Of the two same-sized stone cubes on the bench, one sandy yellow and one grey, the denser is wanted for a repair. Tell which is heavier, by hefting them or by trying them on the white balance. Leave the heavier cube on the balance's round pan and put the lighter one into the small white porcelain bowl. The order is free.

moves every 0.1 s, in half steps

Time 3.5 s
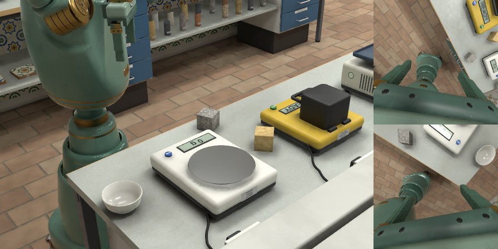C530 R457617540500600499488499401110e387543537 L519604622500600500488500401110e492564687

hold
R508508506500502500500e511504488
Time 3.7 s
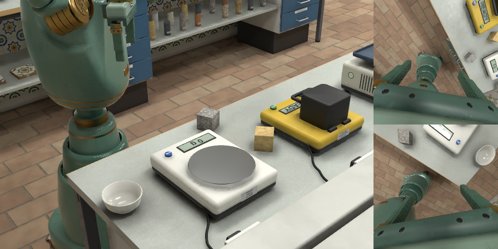C530 R457617540500600499488499401110e387543537 L519604622500600500488500401110e492564687

R525520513500504497494e528510471
R546538521499508494500e554520453 L500500500
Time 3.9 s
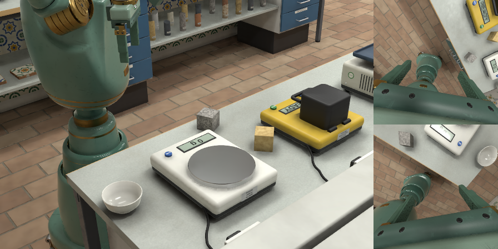C530 R460620541501600499486499401104e390544535 L519604622500600500488500401110e492564687

R565550530499512494496e578530440
R573558535499516494500e596538436
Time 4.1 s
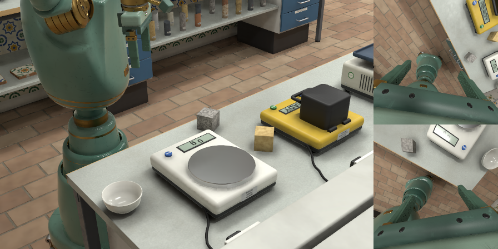C530 R467626544502600498481499402100e398547529 L519604622500600500488500401110e492564687

R576560538499516492497e602534451
R576560538500516490500e604520476 L499498502
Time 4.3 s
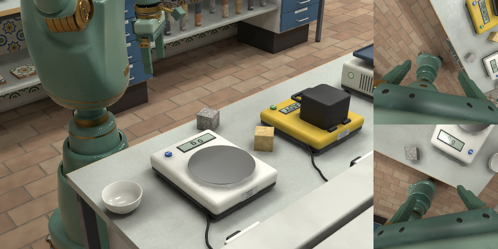C530 R475632548504600497476498403097e409550523 L519604621500600500488500401110e492564687

R576560538500514490496e607520488
R577560536499514492500e607524496
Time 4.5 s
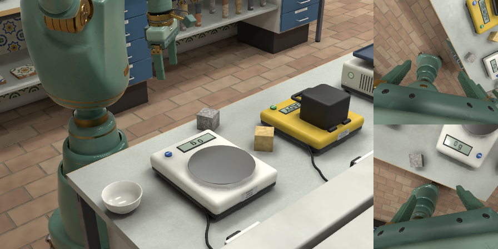C530 R483638552507600496471498404093e420551522 L519604622500600500488500401110e492564687

R580562536499514492497e606532500
R577564533500514490500e601540504
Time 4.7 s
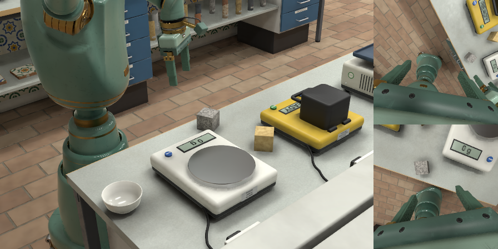C530 R492645555508600495466498406090e432554523 L519604622500600500488500401110e492564687

R573566533500514490496e595550502
R563570528500514490500e584558499
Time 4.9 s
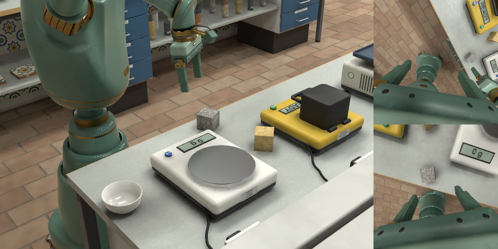C530 R499652559511599494462499408086e442559523 L519604622500600500488500401110e492564687

R554572521499514492500e574568497
R538564513499514492500e553556499
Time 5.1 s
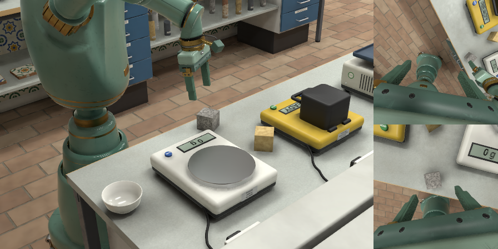C530 R504660561512599493457499410086e450565523 L519604622500600500488500401110e492564687

R521550505500512493500e533536502
R509528501
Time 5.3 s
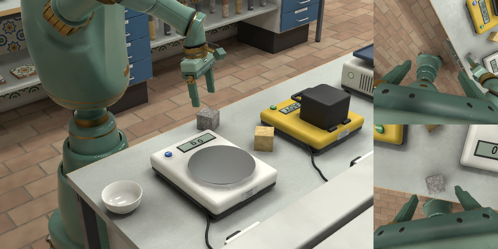C530 R506665561514599492453500412086e454570524 L519604622500600500488500401110e492564687

R502510501500502497497
R500502500500500497497
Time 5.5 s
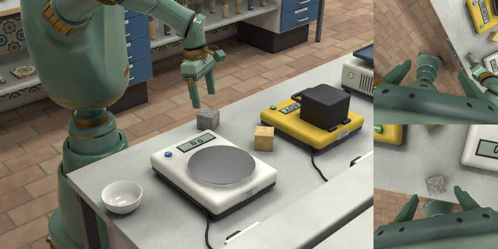C530 R506665561515599492453500412083e455570524 L519604622500600500488500401110e492564687

hold
hold
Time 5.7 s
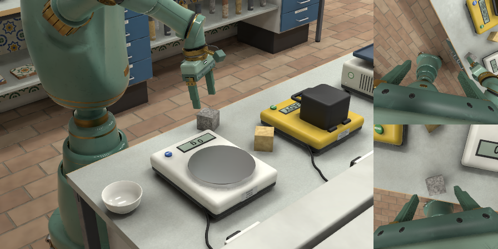C530 R506665561516598492453500412083e455570524 L519604622500600500488500401110e492564687

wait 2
R500502500
R504522498
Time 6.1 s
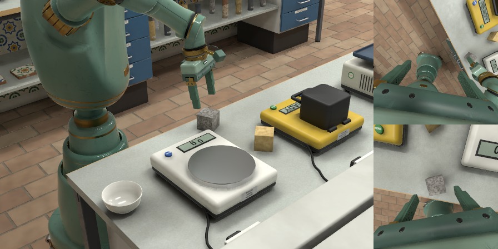C530 R506666561516598492453500412083e455570524 L519604622500600500488500401110e492564687

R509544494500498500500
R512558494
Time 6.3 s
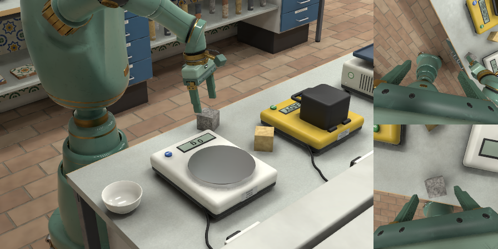C530 R507670560515598492454500411083e457573524 L519604622500600500488500401110e492564687

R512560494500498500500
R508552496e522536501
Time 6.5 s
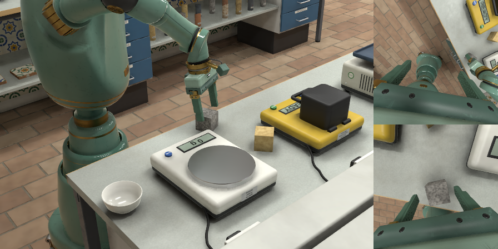C530 R509677560515599492454500411083e460576525 L519604622500600500488500401110e492564687

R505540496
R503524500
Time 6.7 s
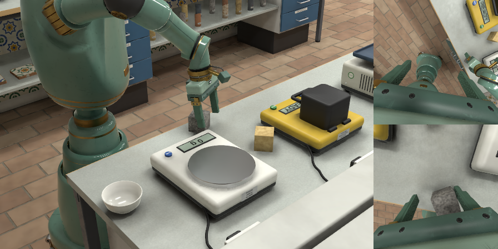C530 R509681559515599492455500411083e462579525 L519604622500600500488500401110e492564687

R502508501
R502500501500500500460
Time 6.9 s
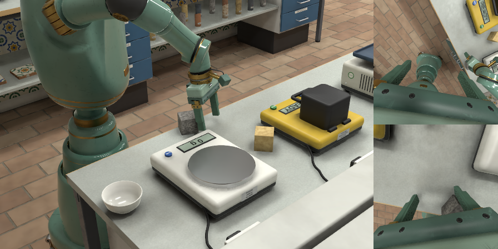C530 R509682559515599492455500411083e462580525 L519604622500600500488500401110e492564687

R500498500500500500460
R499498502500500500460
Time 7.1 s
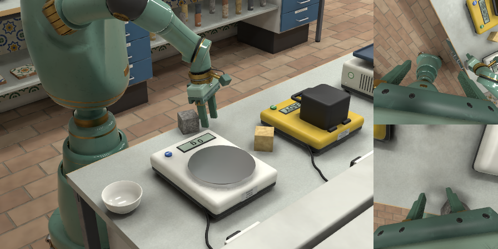C530 R510682559515599492455499411043e462580525 L519604622500600500488500401110e492564687

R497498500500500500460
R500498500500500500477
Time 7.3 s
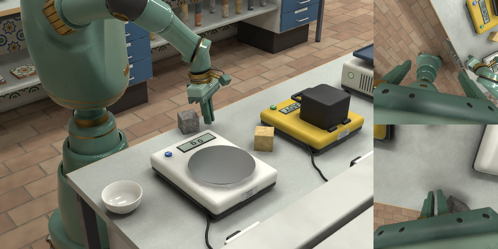C530 R509682559515599492455500411000e462580525 L519604622500600500488500401110e492564687

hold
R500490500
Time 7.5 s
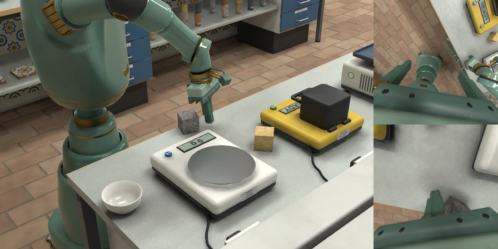C530 R510682559515599492455500411000e462580525 L519604622500600500488500401110e492564687

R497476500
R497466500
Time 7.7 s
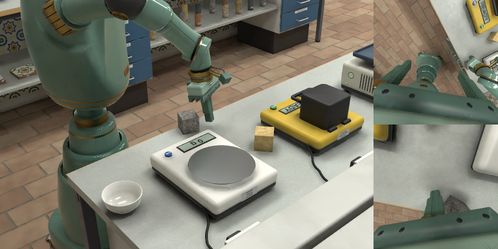C530 R510681559515599492455500411000e462579525 L519604622500600500488500401110e492564687

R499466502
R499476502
